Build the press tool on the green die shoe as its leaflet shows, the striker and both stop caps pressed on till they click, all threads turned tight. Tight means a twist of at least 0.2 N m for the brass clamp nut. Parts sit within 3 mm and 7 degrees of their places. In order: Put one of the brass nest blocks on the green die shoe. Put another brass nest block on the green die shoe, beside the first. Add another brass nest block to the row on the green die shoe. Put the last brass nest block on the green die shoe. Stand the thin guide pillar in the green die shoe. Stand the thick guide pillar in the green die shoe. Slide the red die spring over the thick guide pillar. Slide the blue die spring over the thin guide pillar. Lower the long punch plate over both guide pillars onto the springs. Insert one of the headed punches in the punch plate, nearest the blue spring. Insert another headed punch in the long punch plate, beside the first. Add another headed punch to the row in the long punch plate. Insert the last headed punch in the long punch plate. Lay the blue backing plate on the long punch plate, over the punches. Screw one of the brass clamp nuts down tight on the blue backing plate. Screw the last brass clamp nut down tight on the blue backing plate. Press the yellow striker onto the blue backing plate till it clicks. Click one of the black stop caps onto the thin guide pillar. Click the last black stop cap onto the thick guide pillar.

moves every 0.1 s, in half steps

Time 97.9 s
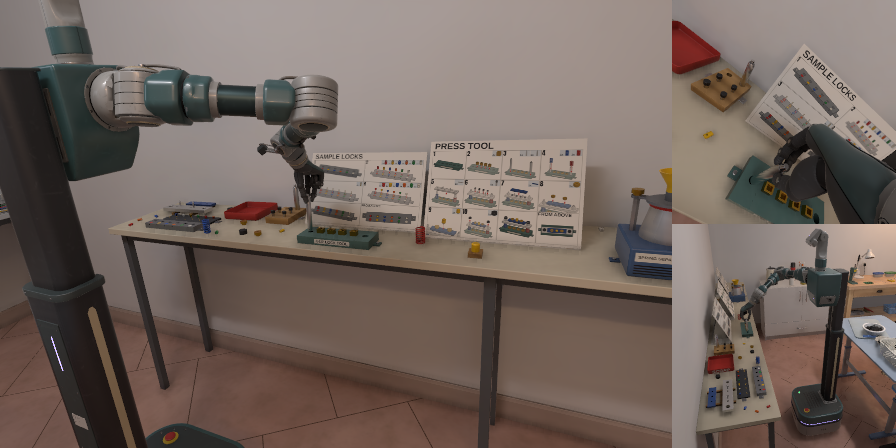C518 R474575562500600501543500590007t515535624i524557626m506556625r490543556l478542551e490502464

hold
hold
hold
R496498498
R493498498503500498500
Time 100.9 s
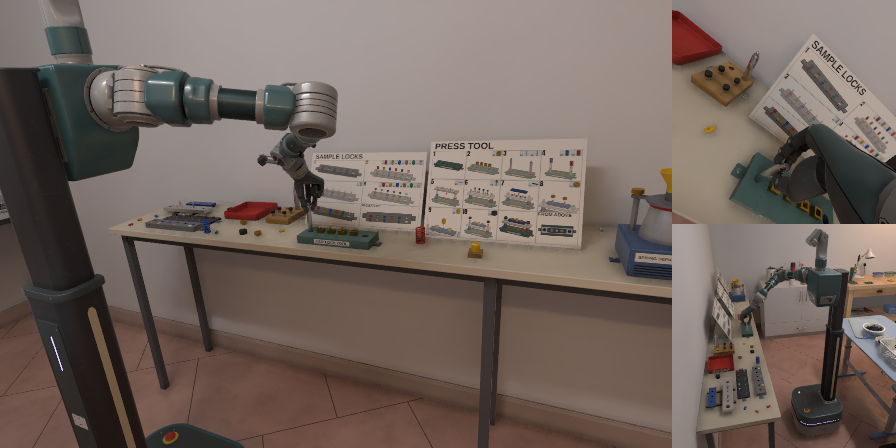C518 R474583562501600501543498590011t515532625i524560626m506558625r490543556l478542551e490506466

Rt500498500i500503500m500503500
Rt500492499i499509499m500510500r500499504l501498502
Rt500488500i500513500m500514500l500499502
Rt500487500i500514500m500515500r500498507l500499504
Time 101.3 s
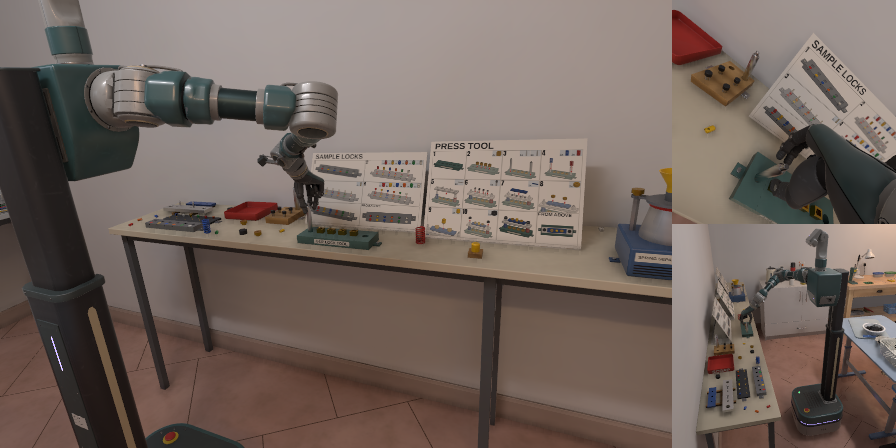C518 R474583562501600501543498590032t515523625i524570625m506569625r490542559l478541553e490506466

Ri500509500r500500504l500499503
Rr500501503l501497504
Rr500500502l501498503
Rl501499504
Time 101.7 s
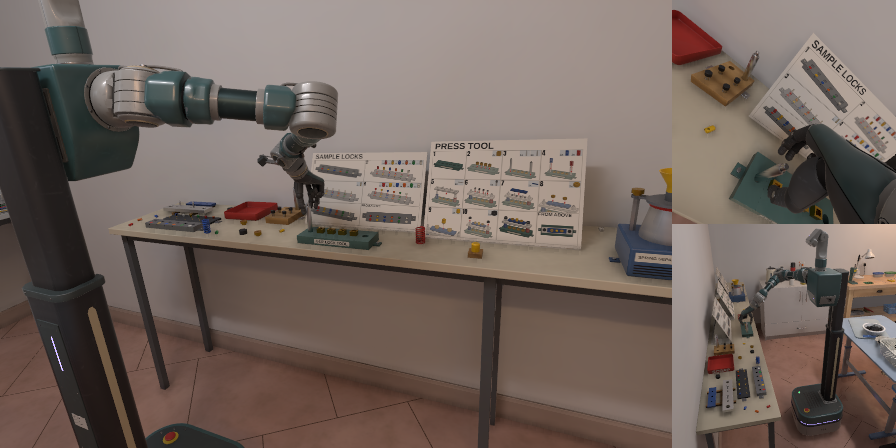C518 R474583562501600501543498590044t515517625i524576625m506576625r490542563l479538557e490506466

hold
Rr500499501
Rr500499501
R497488500r500499501
R497472500r500500501
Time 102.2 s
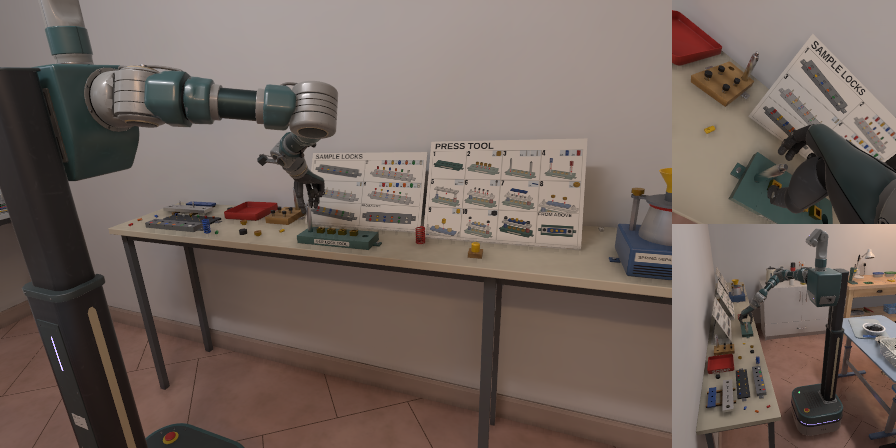C518 R474582562502600501543498590045t515517625i523577625m506576625r490540565l479539560e490505465

R495448504r500500501
R495424509e505466496
R489414531e504468515
R482414562e500472548
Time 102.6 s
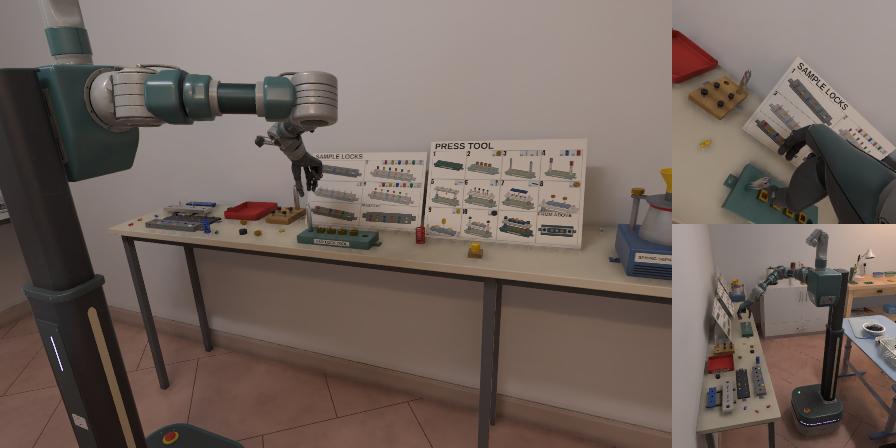C518 R473567566501600502543498590045t515517625i523577625m506576625r490540566l479539560e491500466

R474428591498500501500
R471444609
R468462619
R468472621500500500500
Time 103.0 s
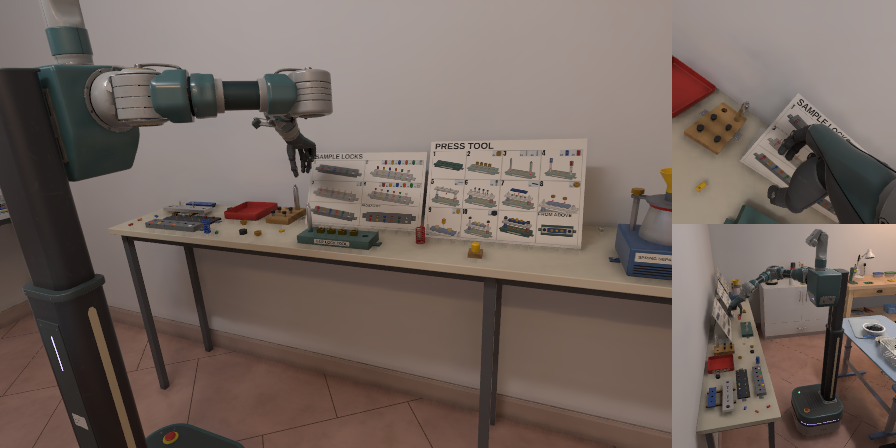C518 R467557588501600501542499591045t515517625i523577625m506576625r490540566l479539560e488497485

R468482621
R468492621500500500500
R468506621
R468518619
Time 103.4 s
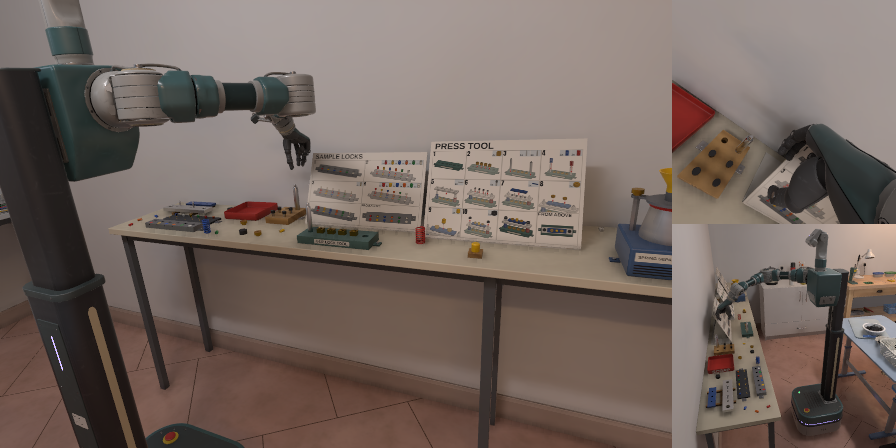C518 R461556613500600500542500591045t515517625i523577625m506576625r490540566l479539560e477498508

R470532607
R474542591502500499500
R482550568
R489554541
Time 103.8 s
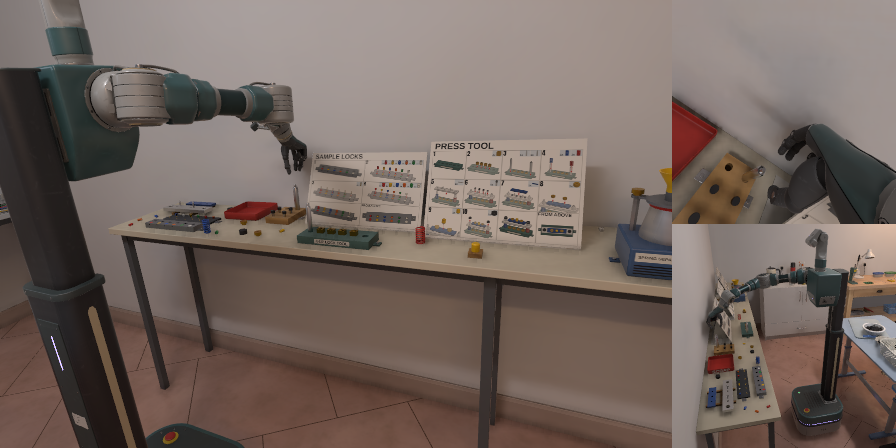C518 R457563630499600499542501591045t515517625i523577625m506576625r490540566l479539560e462503525

R496550518
R498540504
R499524498
hold
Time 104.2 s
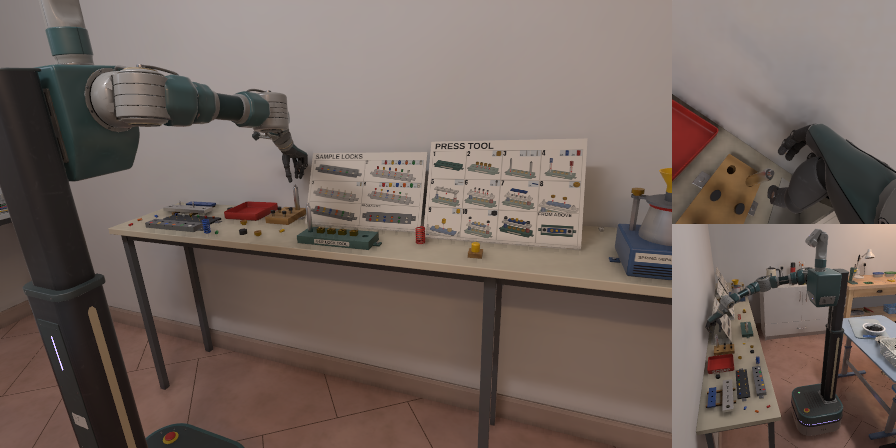C518 R457572632500600500542500591045t515517625i523577625m506576625r490540566l479539560e457507528

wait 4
R498500497
hold
hold
hold
R496506498t500506500i500495500m500495500
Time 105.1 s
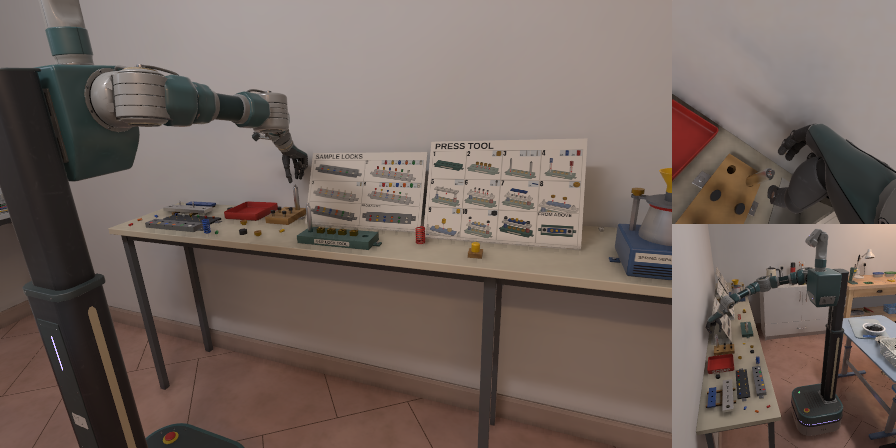C518 R457572632500600500542500591045t515517625i523576625m506576625r490540566l479539560e458507528

R495516496
R495524496t500506500i500495500m500495500
R498526497t500505500i500495500m500495500
R499528498t500505500i500495500m500495500
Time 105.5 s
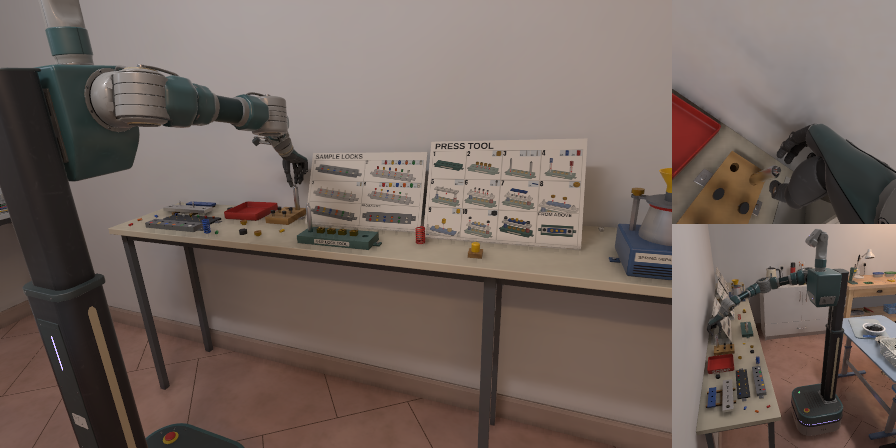C518 R457577632500600500542500591030t515524625i523569625m506569625r490540566l479539560e457510528

R499526498t500505500i500495500m500495500
R496522498t500505500i500495500m500495500
R496516498t500505500i500495500m500495500
R496508498t500505500i500495500m500495500
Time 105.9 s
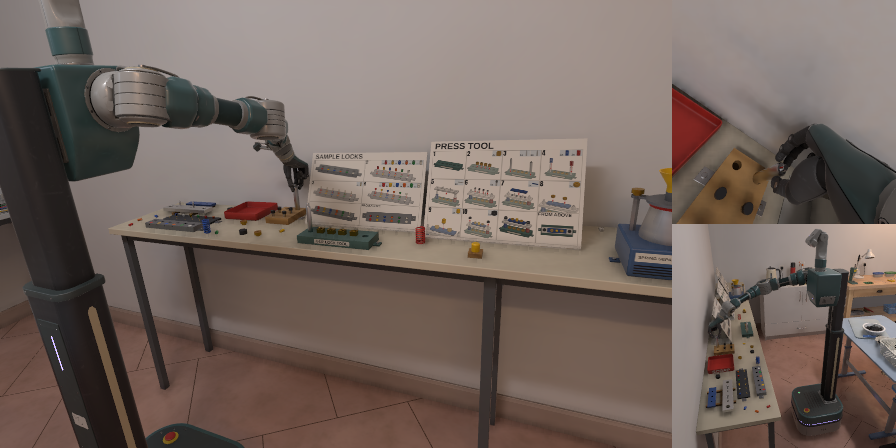C518 R457582632500600500542500591018t515530625i524563625m506563625r490540566l479539560e455512529

Rt500505500i500495500m500495500
Rt500506500i500495500m500495500
Rt500503499i500499500m500499500
Rt501510497i499496499m500497498r500500499l500501499
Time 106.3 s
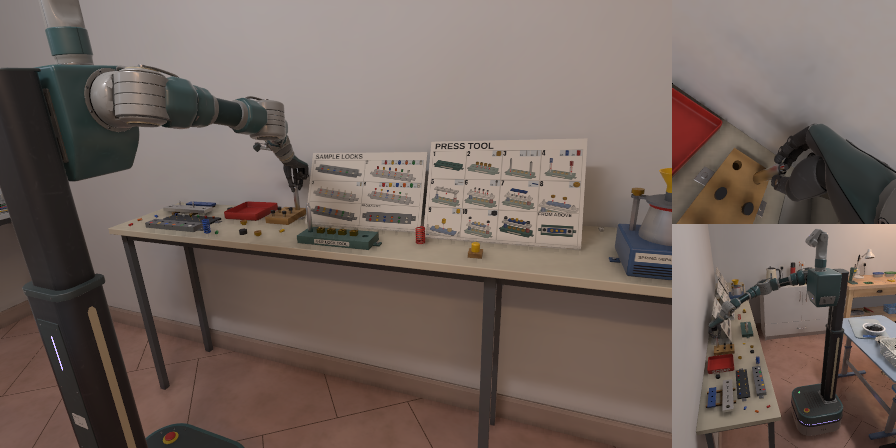C518 R457582632500600500542500591015t515531625i524561626m506561626r490540566l479539560e455512529

Rt502517494i499493497m500493496r500500497l500500498
Rt502522492i498490496m499490495l501500497
Rt502520492r500500497l501500497
Rt502520493i498489497m499490496r500500497
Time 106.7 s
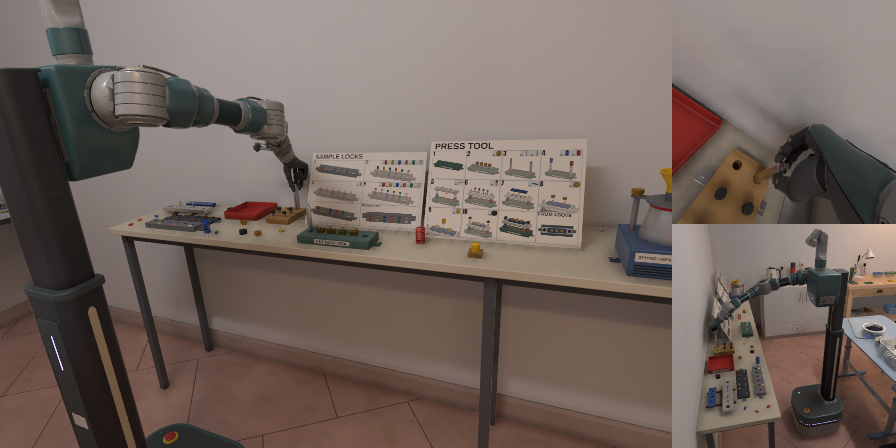C518 R457582632500600500542500591012t515534624i523561625m505560625r490540563l479539556e455512529

Ri498489496r500500497l500500497
R498498497r500500497
R498490497
R498474497r500501497l500501498
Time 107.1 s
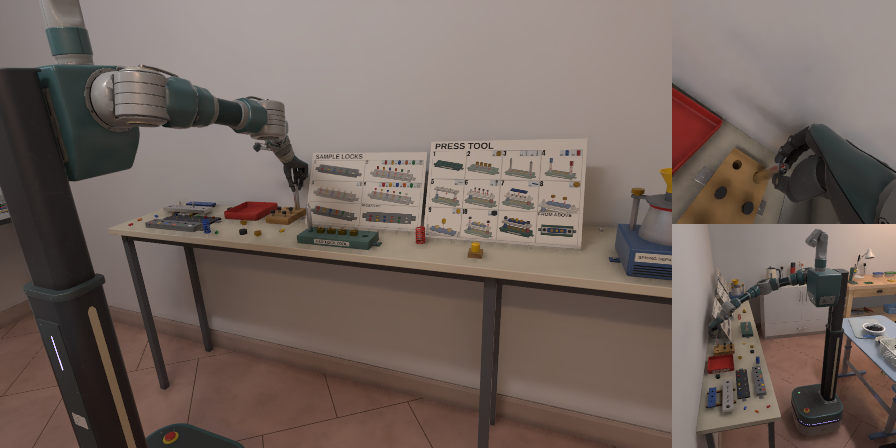C518 R457581632500600500543500591012t515534624i523560625m505559625r490540559l479539554e455512529

R496458495
R493450491500500500500
R494450469r499501498l500501499
R496450442
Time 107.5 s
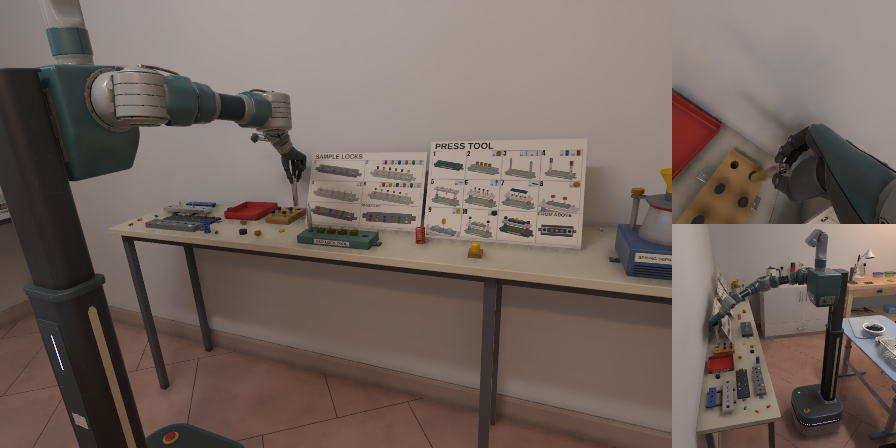C518 R456573630500600500542500591012t515534624i523560625m505559625r490541557l479540552e460508526

R510454411
R524458390r500502499l500501499
R537464378
R547472375
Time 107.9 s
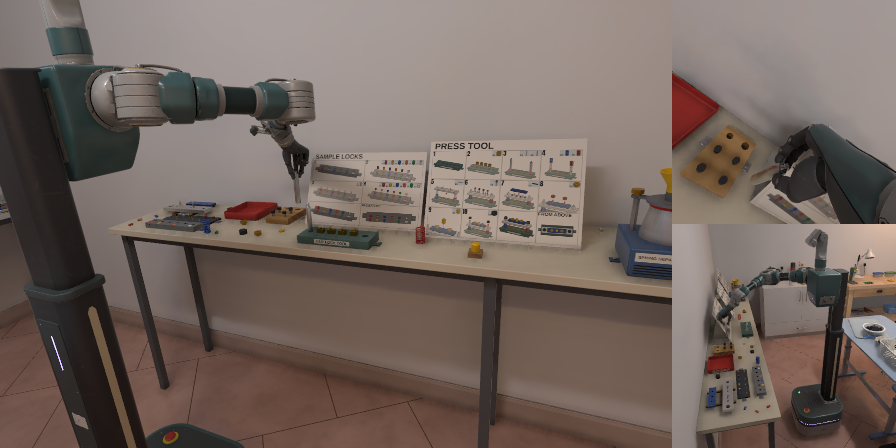C518 R462564607500600501543499590011t515534624i523560625m505559625r490543556l478542551e477502509

R554478377
R558482379
R560486382
R566490383
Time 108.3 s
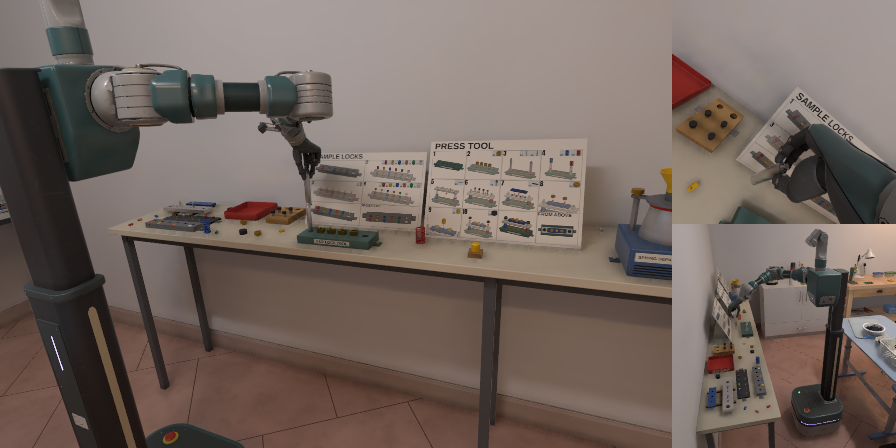C518 R474561583500600501542499591011t515534624i523560625m505559625r490543556l478542551e488499485

R570494385
R571496386498500501500
R574498389
R578502391
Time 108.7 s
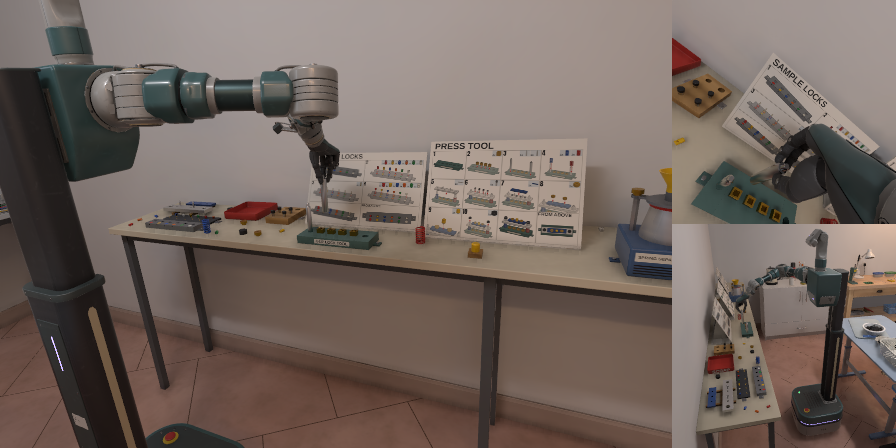C518 R487561563500600500543500590011t515534624i523560625m505559625r490543556l478542551e491497460

R580508394t501520493
R585514401
R584520416
R582528439
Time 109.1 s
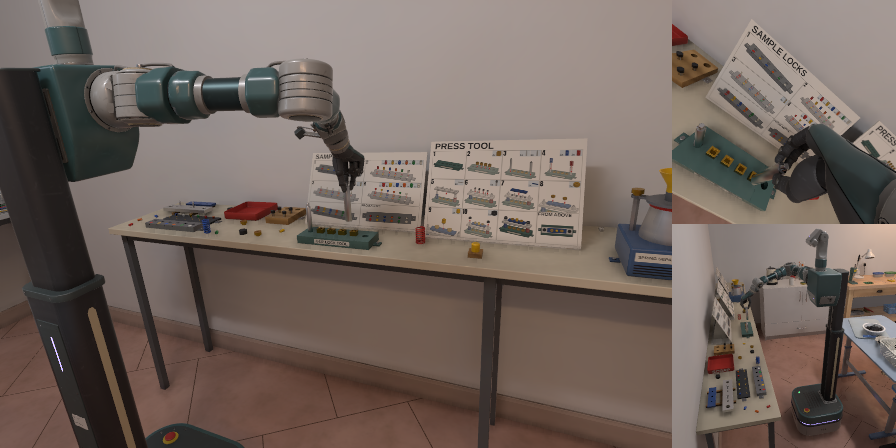C518 R507565542500600500543500590011t515534624i523560625m505559625r490543556l478542551e488496441

R568534467497500500500
R549536497
R527532512
R507528509
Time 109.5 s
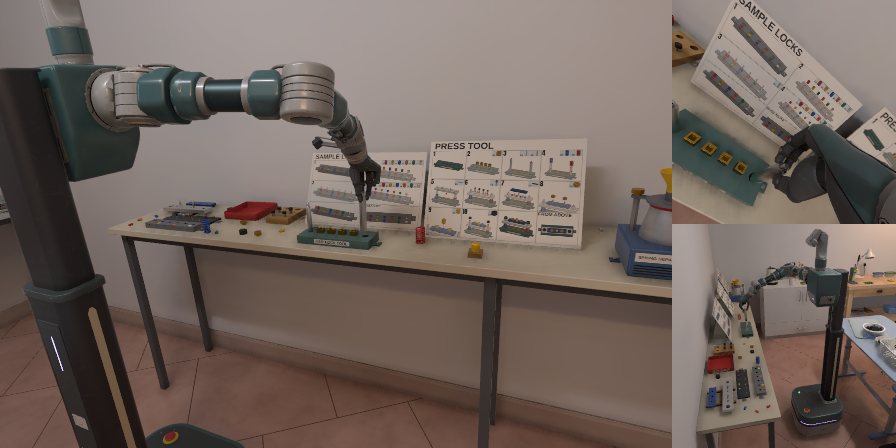C518 R516572541499600499542501591011t515534624i523560625m505559625r490543556l478542551e489497442

R500518500e503498510
hold
hold
hold
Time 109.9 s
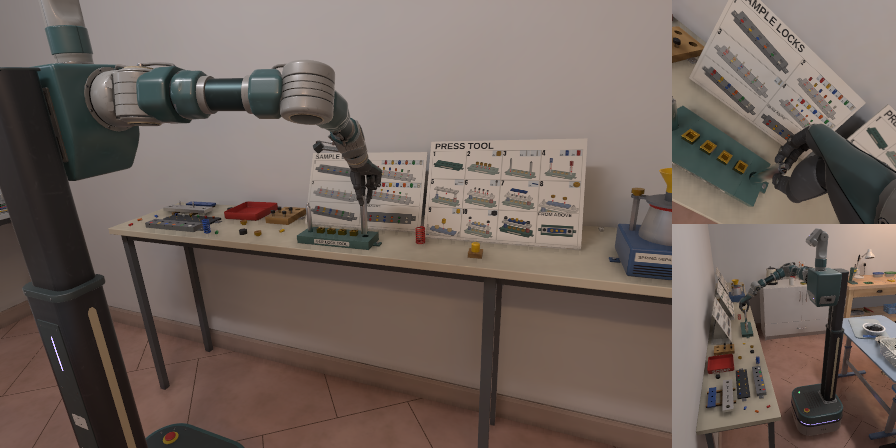C518 R516574541500600499543501590011t515534624i523560625m505559625r490543556l478542551e489497443

hold
hold
R496496501
hold
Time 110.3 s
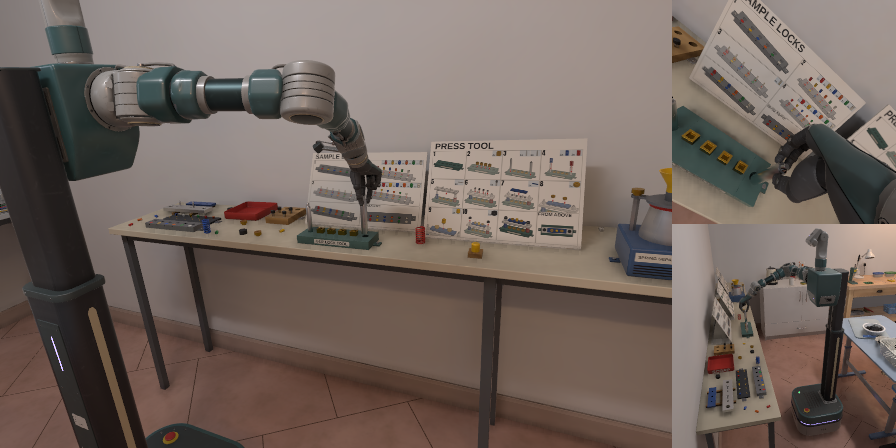C518 R516574541500600499543501590011t515534624i523560625m505559625r490543556l478542551e489497443

R496496501
hold
hold
R496496501
R498498504502500499500t500520493i499489496
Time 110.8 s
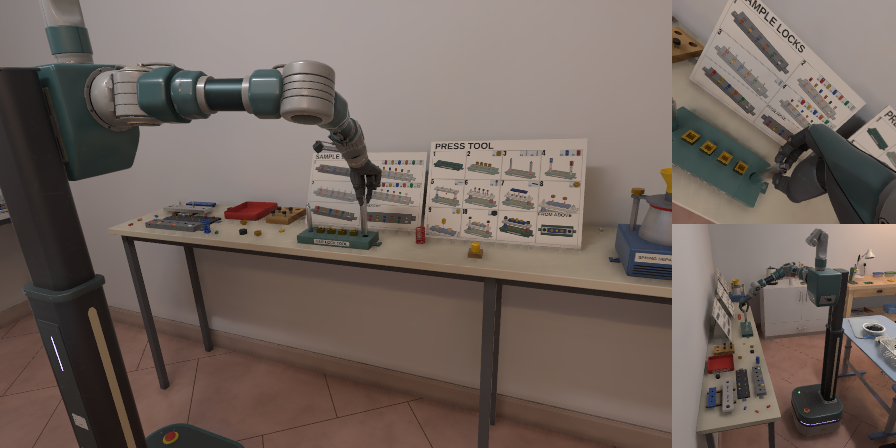C518 R516574541500600499543501590011t515534624i523560625m505559625r490543556l478542551e489497444

R499498506
R499500506
R498500504
R498504501
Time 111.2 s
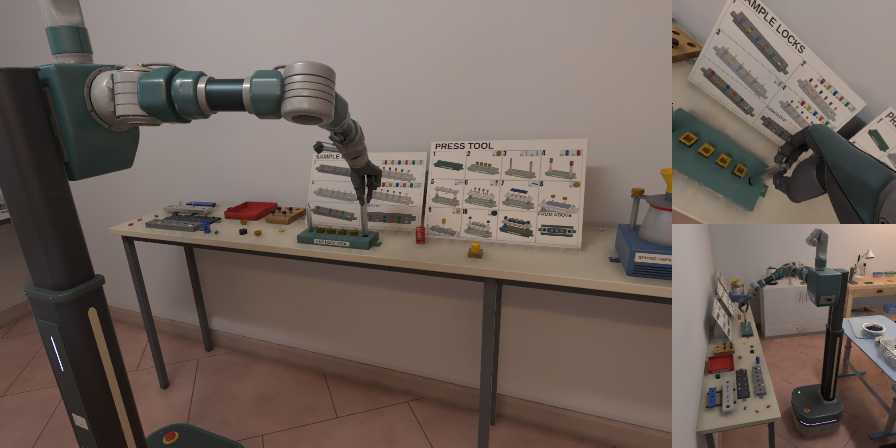C518 R517575543500600500543500590011t514534624i524560625m505560625r490543556l478542551e489497445

R497506500
R497508500
R497506500
R496504498
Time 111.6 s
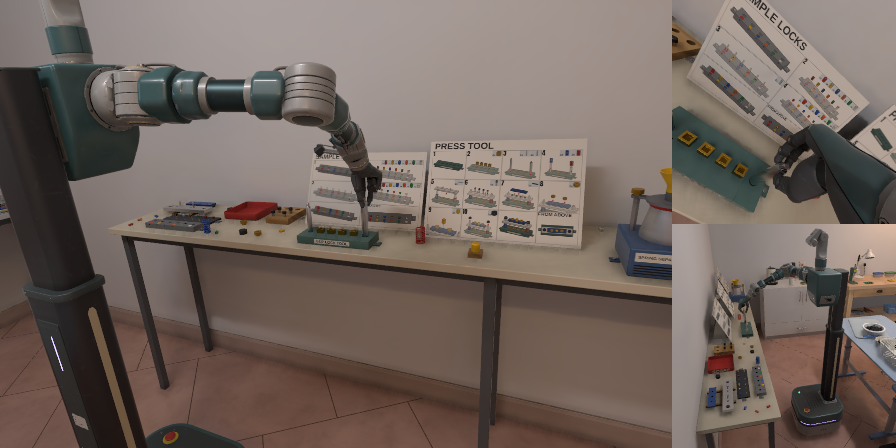C518 R517577543500600500543500590011t514534624i524560625m505560625r490543556l478542551e489498446

R496504498
R496506498
R497510500t502519493i497489496m500490495
R497510500
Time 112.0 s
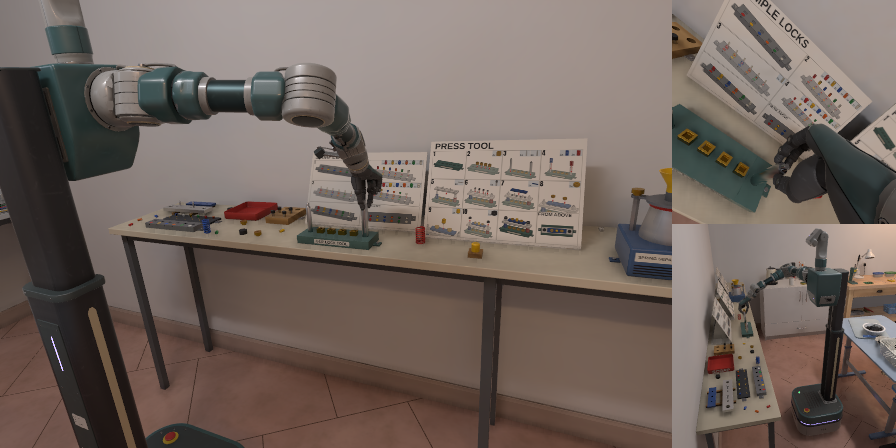C518 R517579543500600500543500590011t514534624i524560625m505560625r490543556l478542551e489498446

R496508498
R496508498
R496508498
R497506500
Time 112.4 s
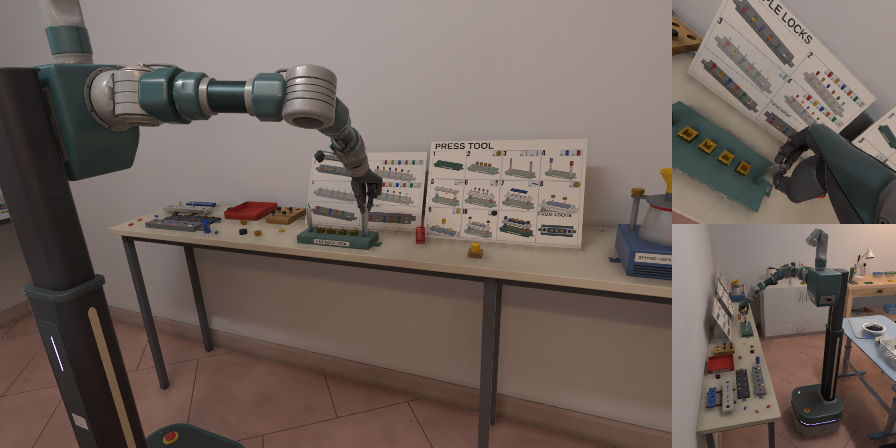C518 R517581543500600500543500590011t514533624i523560625m505559625r490543556l478542551e490499447

R497504500
R496504501
R496504498
R496502498
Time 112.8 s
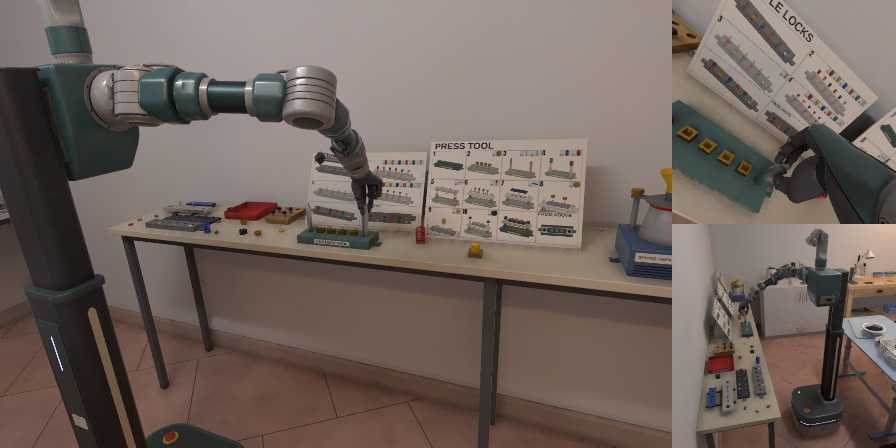C518 R517582543500600500543500590011t514533624i523560625m505559625r490543556l478542551e490499447

R497502500
hold
hold
hold
R497498500
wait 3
Rt502513496i499493498m500494497
R497500500t500503499i500498499m500498499
R494502499t500499500i500501500m500501500
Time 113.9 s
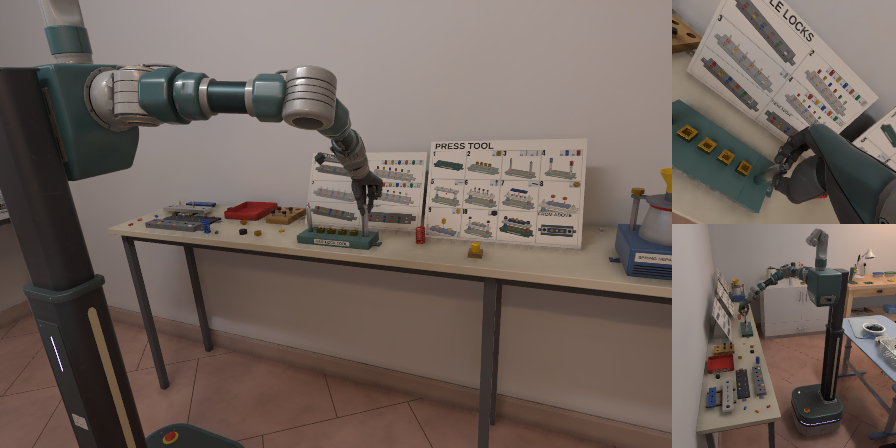C518 R517582543500600500543500590013t514532624i524560625m505559625r490543556l478542551e490499448

Rt500499500i500502500m500502500
Rt500499500i500502500m500502500
R497500500t500498500i500503500m500503500
Rt500493500i500507500m500507500r500499502l500499501
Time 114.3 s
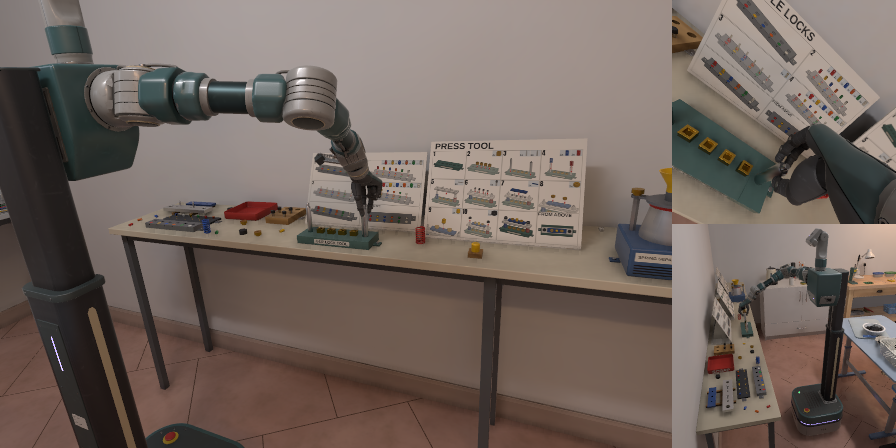C518 R517583543500600500543500590017t514530625i524562625m505562625r490543556l478542551e490499448

Rt501488499i500512500m500512500r500496504l501497503
Rt501486499i500515500m501515500r500499505l501498505
Rt501490500i500510500r500499503
Rr500501505l500500502
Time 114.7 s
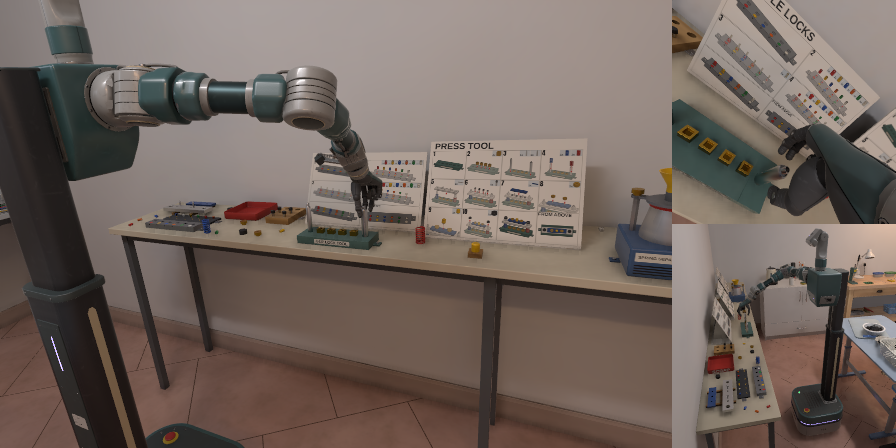C518 R517583543500600500543500590048t515515624i524578625m506578625r490541561l479539555e490499448

Rl500500502
Ri500501500
Rr500500502
Rl501500502
Rr500499501
R496492498r500499501
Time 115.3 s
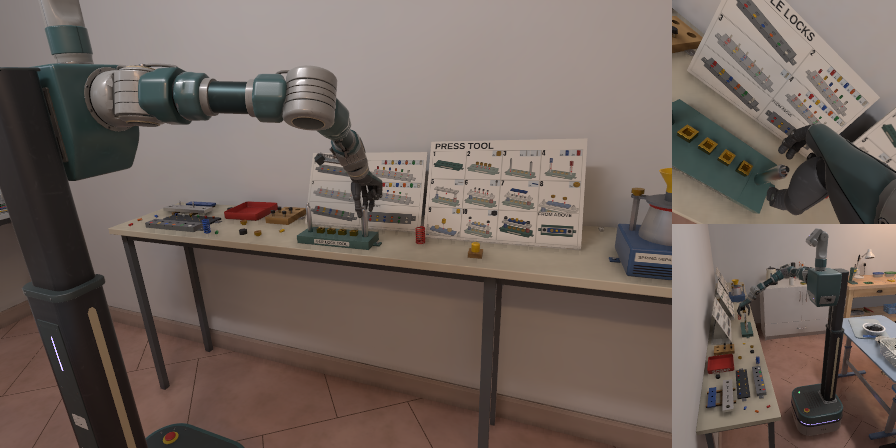C518 R517583543500600500543500590050t515514624i524579625m506579625r490541565l479539558e490499448

R496478498l500500501
R497462500
R500454500500502500500
R510454497500506500500
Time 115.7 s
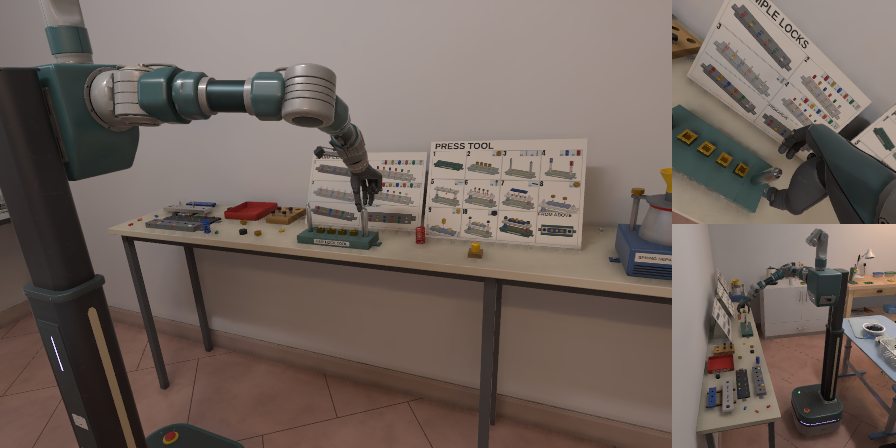C518 R517577543500600500543500590050t515514624i524579625m506579625r490540566l479539559e489498446

R532464493500514500500
R561480488500522500500
R589496484500532500500
R606510480500540500500
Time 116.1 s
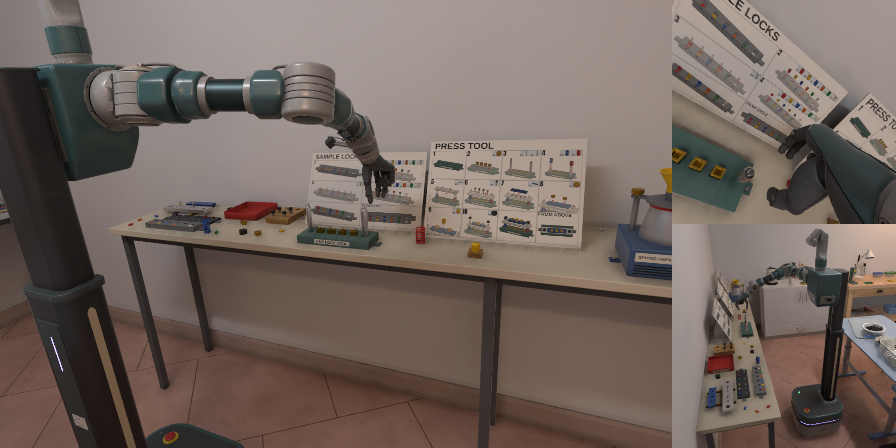C518 R529572541500600500555500583050t515514624i524579625m506579625r490540566l479539559e489497446

R611524477500544500500
R605534479502542499500
R589542481500536497500
R570548486500528497500
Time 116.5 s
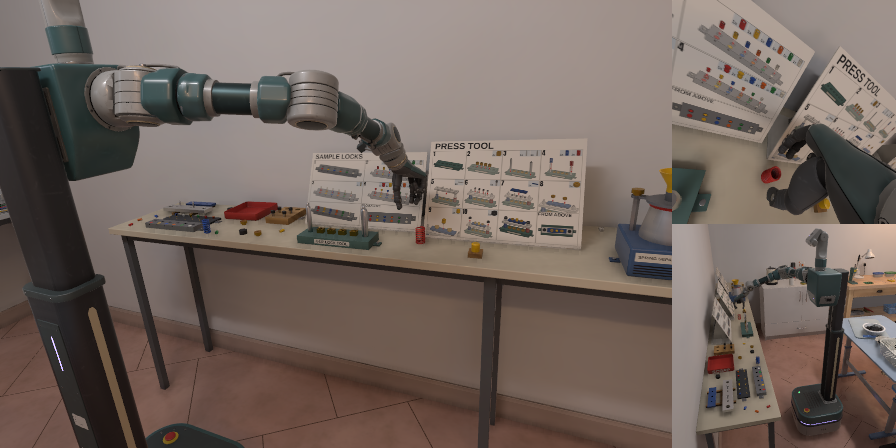C518 R550579537499600500576501564050t515514624i524579625m506579625r490540566l479539559e490501455

R545550490500518497500e501520553
R525548493500510497500e498524540
R509534495e498520527
R499526496
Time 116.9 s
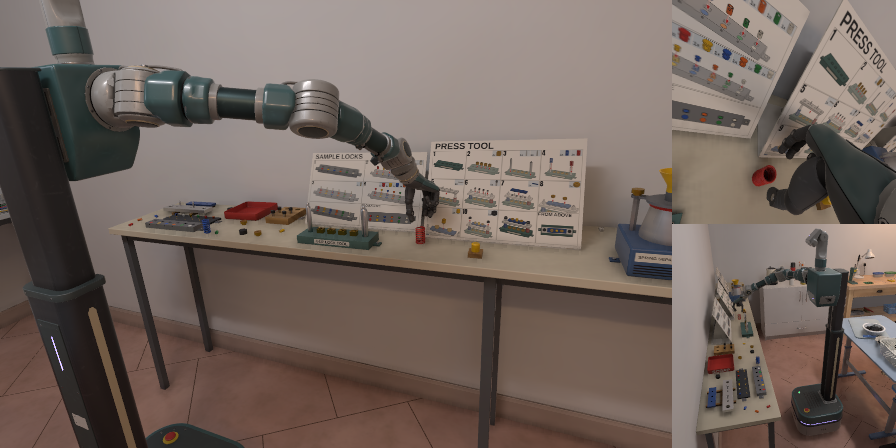C518 R557589536500600500582500557050t515514624i524579625m506579625r490540566l479539559e490505462

R496510498
hold
hold
hold
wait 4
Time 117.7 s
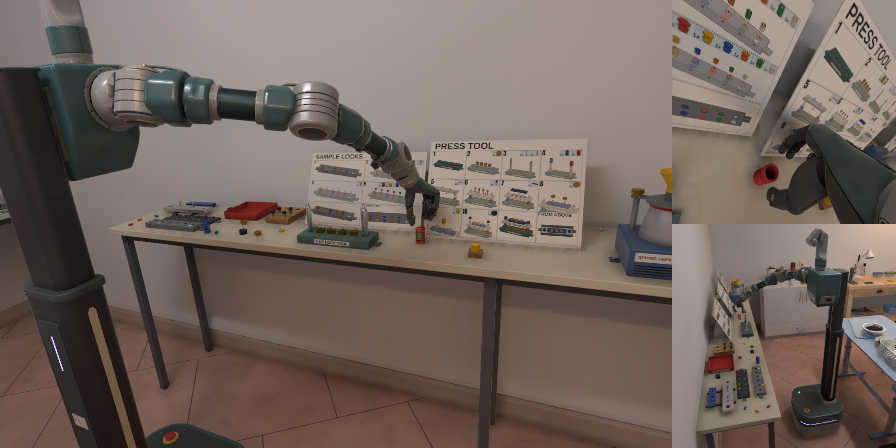C518 R558590536500600500582500557050t515514624i524579625m506579625r490540566l479539559e490506463

R494504499t500504500i500496500m500497500
R494512499t500505500i500495500m500495500
R494522499t500505500i500495500
R496526498t500505500i500495500m500496500
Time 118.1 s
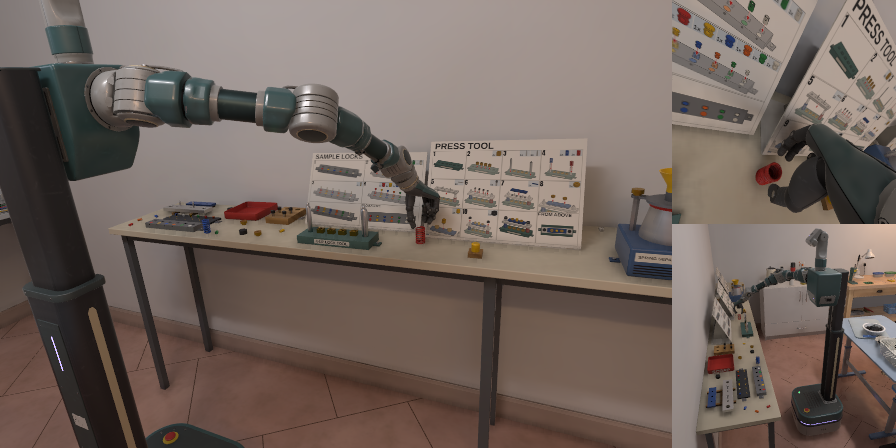C518 R557594536500600500582500557040t515519624i524574625m506574625r490540566l479539559e490507464

R494522499t500504500i500496500m500496500
R494514499t500504500i500496500m500496500
Rt500504500i500496500m500496500
Rt500504500i500496500m500496500
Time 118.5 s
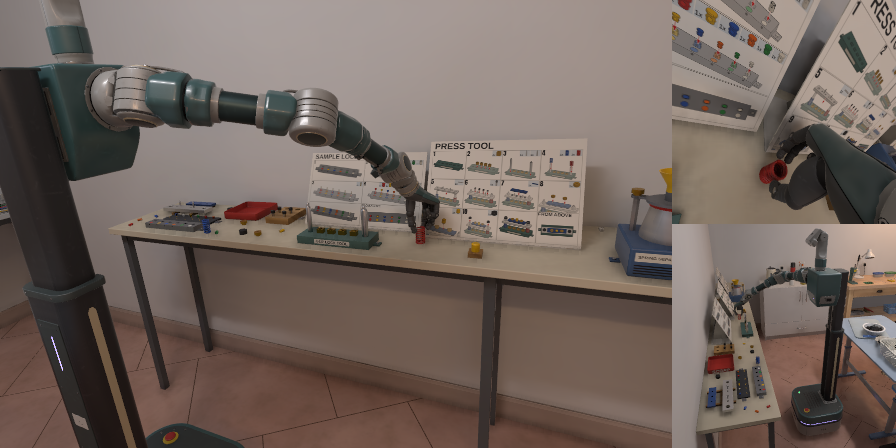C518 R557597536500600500582500557030t515524625i524569625m506569625r490540566l479539559e489509466

Rt500505500i500496500m500496500
Rt500505500i500496500m500496500
Rt500505500i500495500m500496500
Rt500500499i500501500m500496500
Rt500504499i500498500m500499500
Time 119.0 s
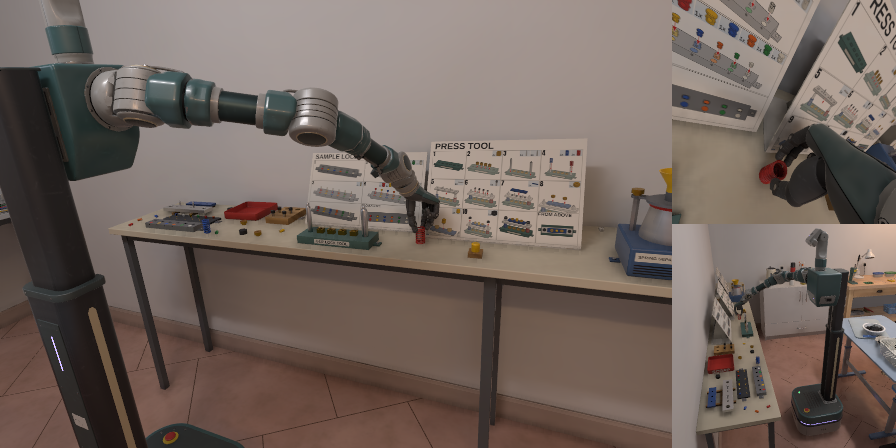C518 R557597536500600500582500557025t515526625i524566626m506565625r490540566l479539559e489509466

Rt501511497i499496498m500497498r500500498l500500499
Rt501514497i499494498m500497498r500500497l501500497
R494498499t501512497m500496498
Ri499494499r500500497l501501497
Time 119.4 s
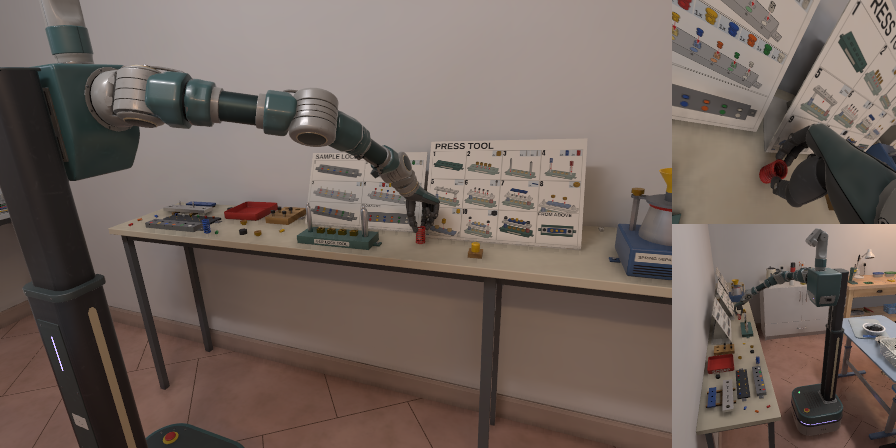C518 R557597536500600500582500557022t515528624i524566625m506565625r490540563l479539557e489509466

R494488499m500495498r500500497l501500498
R496472498t501511497l500500498
R490448500500498500500i499493498r500500497l500500498
R480424500500494500500
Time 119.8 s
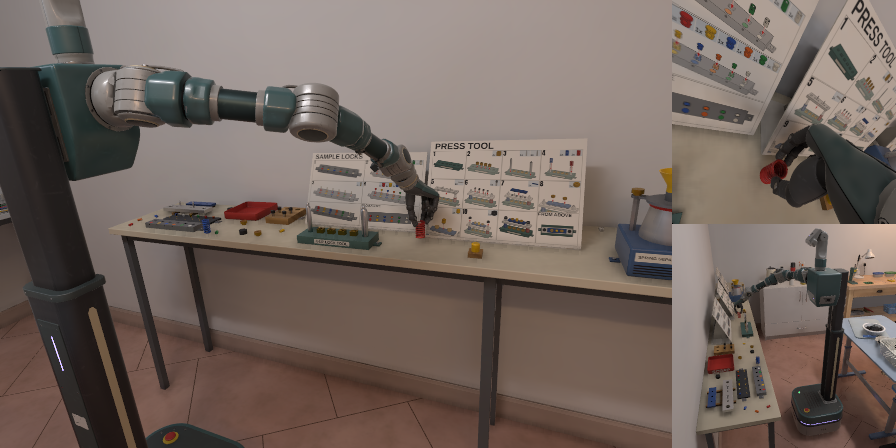C518 R557592536500600500582500558022t515528624i524566626m506565625r490540560l479539554e490507463

R461406505500490500500r500501497l500501498
R439400507500486500500t501512497m500494498l500501498
R419404513498484501500t501514496i499493498
R404414517498482501500t501516496i499492498m500493498r499501499l500501499
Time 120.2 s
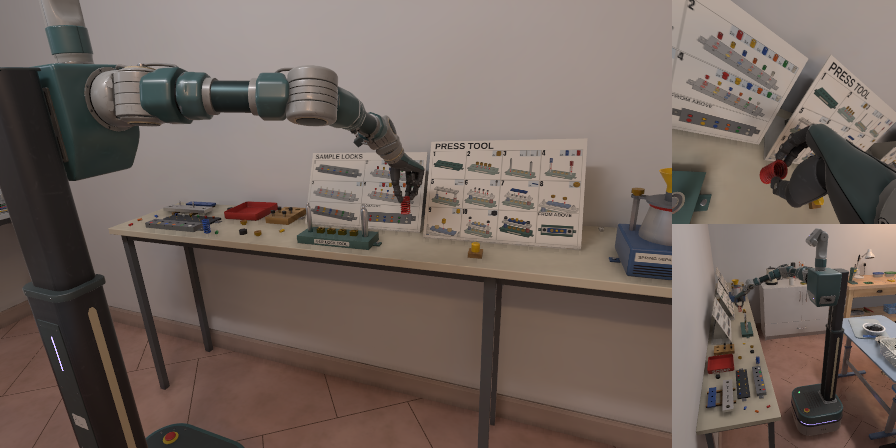C518 R545571538500600500575500566022t515528624i524565625m506565625r490541557l479541552e490498452

R397428517498480501500r499501499l500501499
R395444516501482502500
R404458514501484502500t501515496r500501499
R414472514500488503500
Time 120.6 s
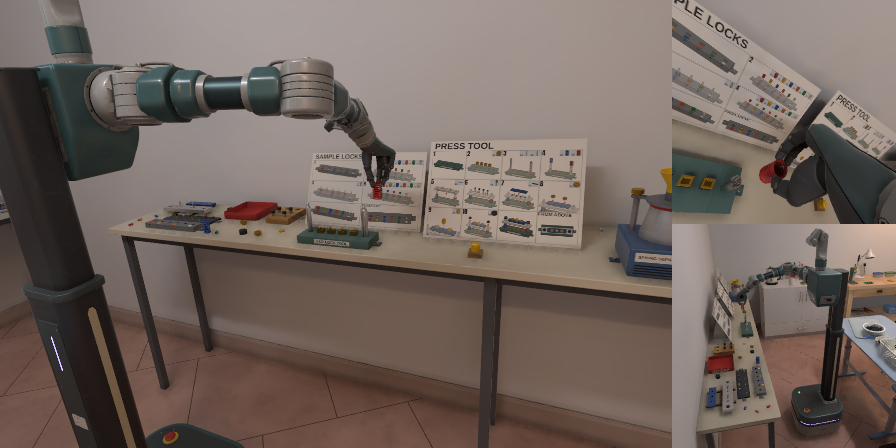C518 R525560541501600500567499574022t515529624i524565625m507565625r490542556l478542551e489495443

R433488512498492501500
R451506508498494501500
R468520505
R483524501
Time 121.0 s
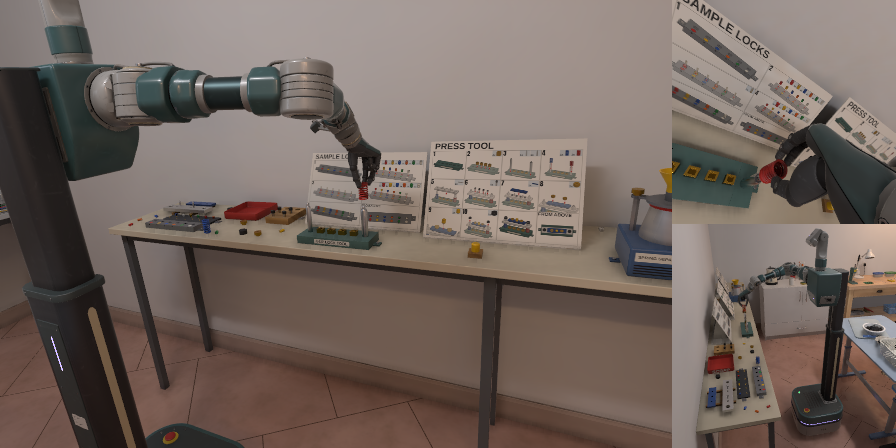C518 R517562543500600500565500576022t515529624i524565625m507565625r490542556l478542551e489495443

R493518498
R499508498
R497500500
hold
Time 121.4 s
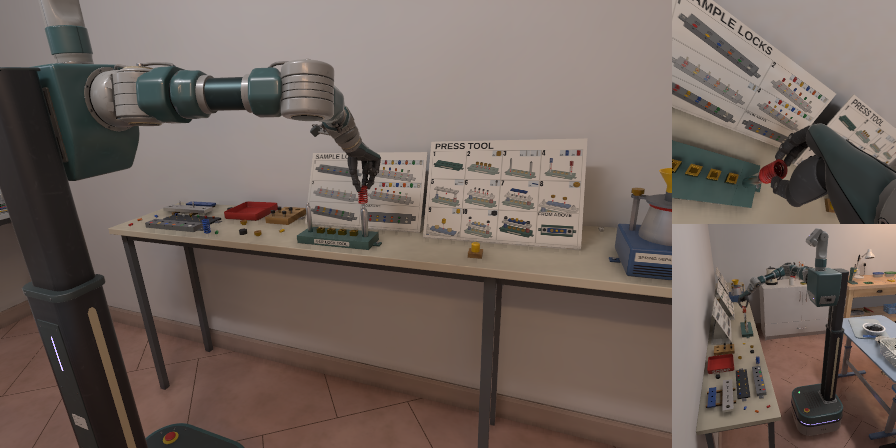C518 R517564542500600500565500576022t515529624i524565625m507565625r490542556l478542551e489496443

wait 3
R499498498
hold
hold
R497498500
hold
hold
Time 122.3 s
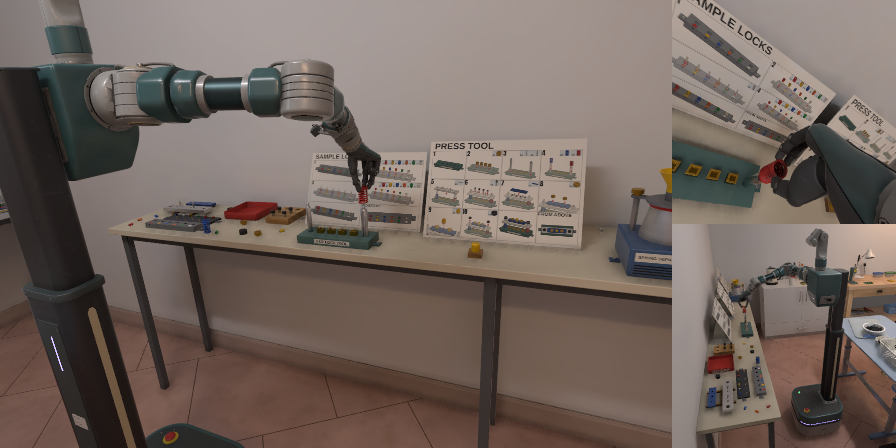C518 R517564542500600500565500576022t515529624i524565625m507565625r490542556l478542551e489496443

R496502498t502515496m499492497r500501499
R496504498
R496506498
R497506500
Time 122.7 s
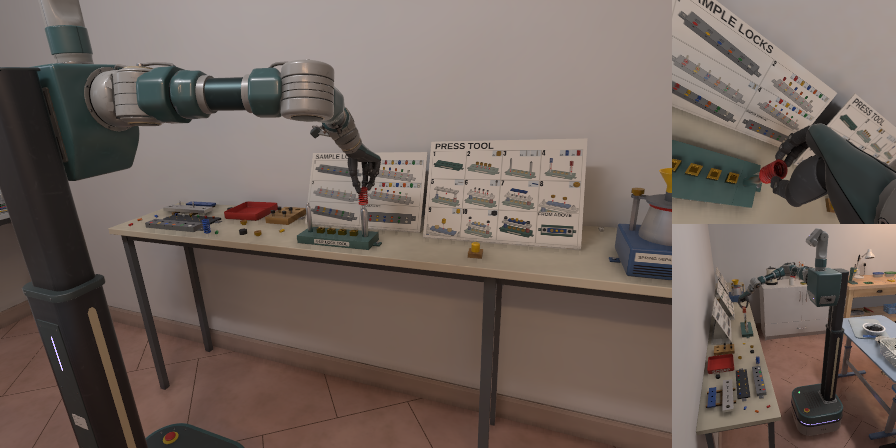C518 R517565542500600500565500576022t515529624i524565625m506565625r490543556l478542551e489496443

R497510500
R496510498
R496512498
R496512498
